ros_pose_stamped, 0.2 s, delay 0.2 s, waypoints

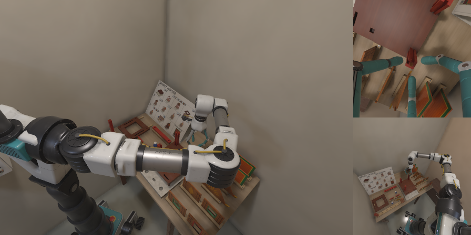R 436 -488 236, -1 1 -100, 84 -55 -1, 39, tips 0 -26 200, 22 13 200, -22 13 199. Base. Camera -206 -522 1037, 70 16 -69, 29 -96 7
pose: {position: {x: 0.4364, y: -0.4885, z: 0.2358}, orientation: {x: -0.880, y: -0.475, z: 0.002, w: 0.005}}
gripper: {position: 0.0387}
thumb: {thumb_x: 0.0000, thumb_y: -0.0259, thumb_z: 0.1999}
index: {index_x: 0.0222, index_y: 0.0129, index_z: 0.1997}
middle: {middle_x: -0.0222, middle_y: 0.0128, middle_z: 0.1995}
base: {forward: 0.0000, left: 0.0000, turn_left: 0.000}

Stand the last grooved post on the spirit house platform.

pose: {position: {x: 0.4474, y: -0.4005, z: 0.2629}, orientation: {x: -0.963, y: -0.269, z: -0.009, w: 0.017}}
gripper: {position: 0.0415}
thumb: {thumb_x: 0.0000, thumb_y: -0.0274, thumb_z: 0.1999}
index: {index_x: 0.0239, index_y: 0.0140, index_z: 0.1996}
middle: {middle_x: -0.0238, middle_y: 0.0139, middle_z: 0.1994}
base: {forward: 0.0003, left: 0.0003, turn_left: 0.000}
